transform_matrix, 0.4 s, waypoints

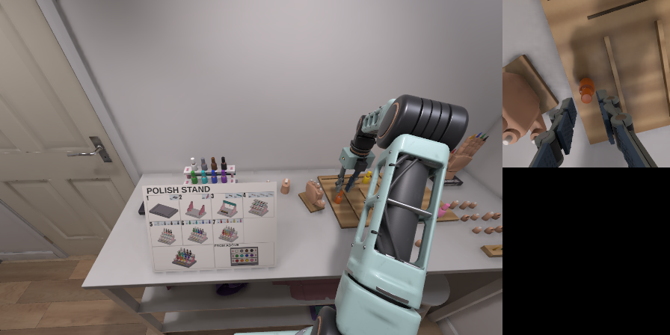R 574 -270 112, 0 1 -100, 1 -100 -1, 31. Base. Head -2 40. Camera 5 132 713, 76 -3 -65, -3 -100 0
matrix: 1.000 0.013 -0.005 0.574 0.013 -1.000 0.010 -0.270 -0.005 -0.010 -1.000 0.112; gripper: 0.031
base: 0.000 0.000 0.000
head: -0.034 0.703

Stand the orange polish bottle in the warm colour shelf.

matrix: 1.000 0.012 0.001 0.576 0.012 -1.000 0.008 -0.272 0.001 -0.008 -1.000 0.085
